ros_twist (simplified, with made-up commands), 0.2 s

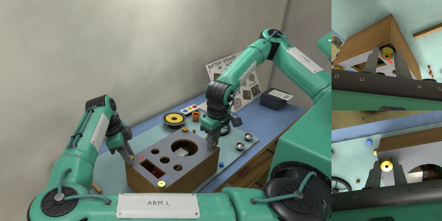R 412 -5 146, 0 0 -100, 1 100 0, 23. L 562 263 146, -22 -26 -94, 76 -65 0, 31. Base. Camera 15 618 716, 62 -59 -51, -69 -72 0

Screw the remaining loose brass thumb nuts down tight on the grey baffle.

right_twist: {linear: {x: 0.000, y: 0.000, z: 0.000}, angular: {x: 0.00, y: 0.00, z: 0.00}}
right_gripper: {position: 0.000}
left_twist: {linear: {x: 0.002, y: 0.001, z: 0.005}, angular: {x: 0.31, y: -0.23, z: 0.00}}
left_gripper: {position: 0.031}
cmd_vel: {linear: {x: 0.000, y: 0.000}, angular: {z: 0.00}}
